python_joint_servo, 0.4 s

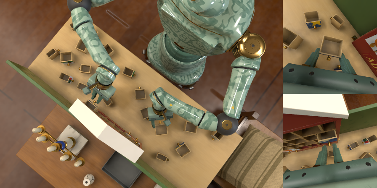R joints 110 32 -94 100 92 -92 99, 624 -131 222, 57 0 -82, -1 -100 0, 18. L joints 94 27 -99 107 96 -126 170, 535 170 84, 40 41 -82, 71 -70 0, 59. Torso joints 256. Base. Camera 569 84 1335, -8 -6 -100, -62 79 0
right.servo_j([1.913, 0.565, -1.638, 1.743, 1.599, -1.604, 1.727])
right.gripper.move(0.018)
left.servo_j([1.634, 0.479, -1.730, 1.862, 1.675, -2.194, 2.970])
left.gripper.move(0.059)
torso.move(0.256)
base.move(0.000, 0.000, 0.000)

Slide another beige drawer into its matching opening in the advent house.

right.servo_j([1.897, 0.536, -1.625, 1.658, 1.591, -1.579, 1.663])
left.gripper.move(0.049)
